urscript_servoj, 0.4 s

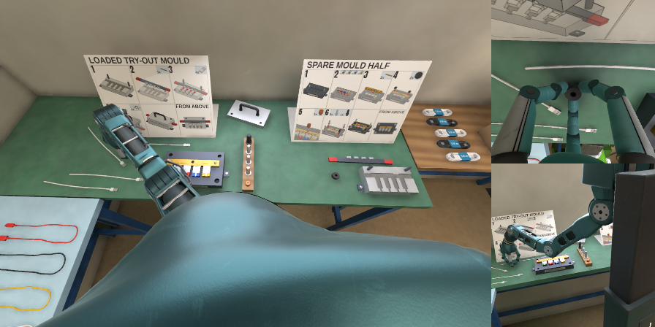R joints -31 45 63 11 -69 163, 580 320 17, 0 0 -100, -68 -73 0, 20, tips 0 -18 151, 16 9 151, -16 9 151. Torso joints 635. Base. Camera 92 -15 660, 45 -11 -89, -24 -97 0
servoj([-0.5364, 0.7818, 1.0974, 0.1950, -1.2083, 2.8488])
rq_move(220)
set_thumb([0.000, -0.018, 0.151])
set_index([0.016, 0.009, 0.151])
set_middle([-0.016, 0.009, 0.151])
set_torso([0.635])
set_base([0.000, 0.000, 0.0000])

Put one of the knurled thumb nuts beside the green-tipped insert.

servoj([-0.5365, 0.7962, 1.1376, 0.1911, -1.2618, 2.8601])
rq_move(246)
set_thumb([0.000, -0.002, 0.144])
set_index([-0.005, -0.003, 0.139])
set_middle([0.005, -0.003, 0.139])
